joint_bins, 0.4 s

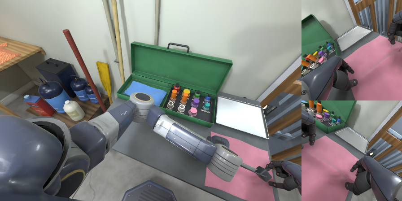R joints 92 14 -45 114 43 -99 -32, 357 -369 32, -2 15 -99, 100 8 -1, 21, tips 15 22 125, 15 72 126, 7 44 74, -10 41 66, -21 39 60. L joints -13 63 -89 92 26 -90 102, 363 -174 30, -2 -15 -99, -100 9 0, 10, tips 15 -30 125, 15 -65 128, 6 -44 74, -10 -40 66, -22 -39 60. Torso joints 611. Base. Head 22 50. Camera 104 27 588, 59 24 -77, 38 -93 0

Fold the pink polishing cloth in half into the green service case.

128 128 128 128 128 128 128 77 128 128 128 128 128 128 128 128 128 128 128 128 128 128 128 128 128 128 128 128 128 128 78 128 130 128 128 126 128 128 128 128 128 128 128 128 128 128 128 128 128 128 128 128
